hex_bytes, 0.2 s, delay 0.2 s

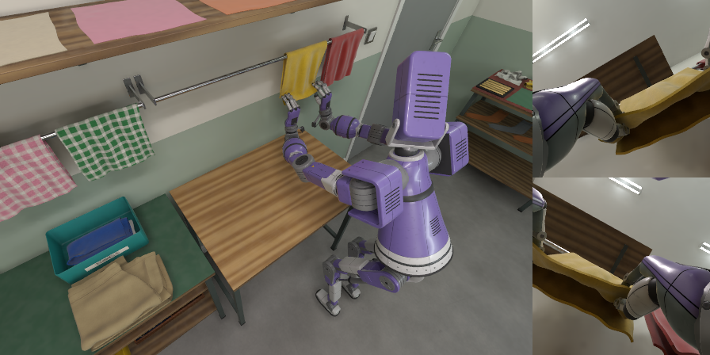R 255 680 1214, -62 -58 52, 32 -80 -51, 0, tips 17 47 121, 23 57 125, 3 53 123, -12 51 122. L 117 680 1111, -40 -60 69, -30 80 52, 0, tips 15 -40 124, 22 -49 125, 4 -48 125, -13 -47 122. Base. Camera 1052, 2 75 66, 100 -2 0

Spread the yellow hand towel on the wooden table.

7F982A7EE81B800807FFF8008008008008008008008008008008008008007D67F17E4800800FFF800800800800800800800800800800800800800800800
